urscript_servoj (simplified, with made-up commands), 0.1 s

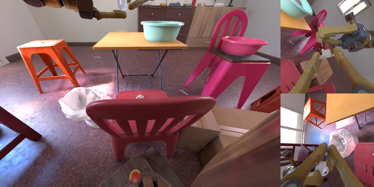R joints 157 19 -10 121 115 -25 107, 530 -286 693, 76 31 -57, -45 -38 -81, 3. L joints 106 -16 34 50 65 -61 129, 500 -237 684, -22 -97 -12, -38 -3 93, 29. Torso joints 10. Camera 150 -50 663, 61 -46 -65, -59 -81 1
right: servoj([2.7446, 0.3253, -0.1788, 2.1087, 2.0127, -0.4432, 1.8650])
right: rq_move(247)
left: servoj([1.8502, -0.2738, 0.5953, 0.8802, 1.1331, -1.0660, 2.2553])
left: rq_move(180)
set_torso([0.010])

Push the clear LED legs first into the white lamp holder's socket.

right: servoj([2.7125, 0.3624, -0.1988, 2.1333, 2.0677, -0.5867, 1.7592])
right: rq_move(254)
left: rq_move(255)
